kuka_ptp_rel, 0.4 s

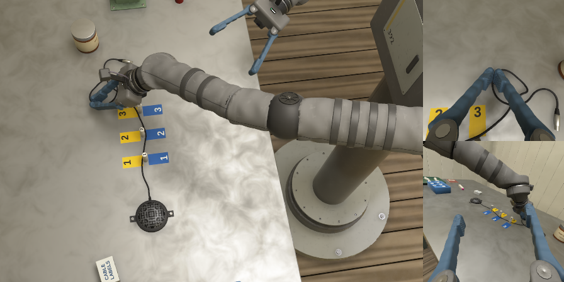R joints 0 61 -32 141 -9 -20 -134, 449 -120 162, 74 67 -7, 64 -67 37, 124. L joints 82 -12 -117 33 -125 45 49, 810 -86 21, 70 -10 -71, -15 -99 0, 0. Camera 646 578 1271, -9 -38 -92, -99 13 4

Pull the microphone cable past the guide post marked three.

L: GRIP(21.6)
